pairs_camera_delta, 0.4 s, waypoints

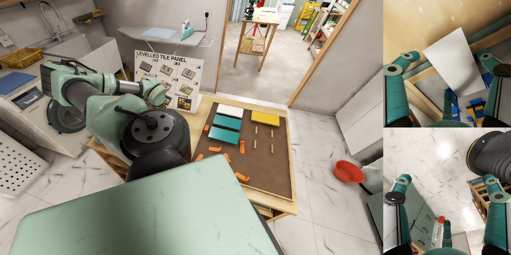R 461 565 14, 0 64 76, -33 -72 61, 142, tips 0 -82 147, 71 41 147, -71 41 147. L -134 11 781, 6 67 74, -31 72 -62, 126, tips 0 72 147, 57 -33 147, -65 -36 146. Base. Head 71 50. Camera 643, 0 -65 -76

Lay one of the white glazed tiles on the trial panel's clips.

R: position x=+0 y=-1 z=+0 | L: position x=+2 y=-3 z=-4 rotation rx=+0.5 ry=-0.9 rz=+0.6 grip=-10 thumb thumb_x=+0 thumb_y=-7 thumb_z=+0 index index_x=-5 index_y=+3 index_z=+1 middle middle_x=+8 middle_y=+2 middle_z=+2 | base forward=+0 left=+0 turn_left=+0.0 | head pan=-0.1 tilt=+0.0
